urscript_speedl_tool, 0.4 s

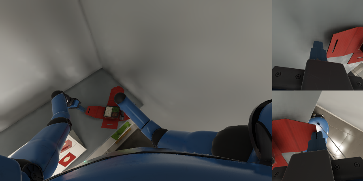R -22 828 324, 33 95 -3, 94 -33 -10, 1. L -428 875 368, 37 93 -4, 92 -37 -10, 0. Base. Camera 1753, 0 85 53, 100 0 0

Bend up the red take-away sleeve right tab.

speedl(in_tool([0.000, -0.009, 0.050, -0.59, 0.00, 0.00]), a=5) # right
rq_move(255) # right
speedl(in_tool([0.000, 0.000, 0.000, 0.00, 0.00, 0.00]), a=5) # left
rq_move(255) # left
set_base([0.000, 0.000, 0.000])
